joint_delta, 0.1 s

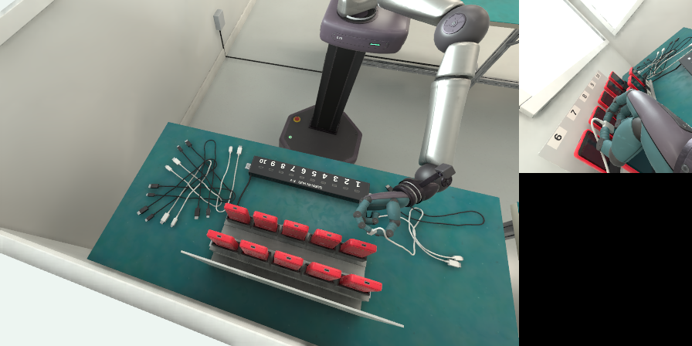R joints -44 86 -35 48 111 -59 38, 796 184 194, 100 -5 -5, -5 -100 3, 2, tips 17 34 106, 19 57 108, 7 45 63, -10 43 56, -22 41 51. Torso joints 747. Base. Camera 985 17 754, -41 -21 -89, -35 93 -6

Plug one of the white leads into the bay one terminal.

R541558516386513468456498t501505498i501494497m500500500r500499501l500500500 B500500500
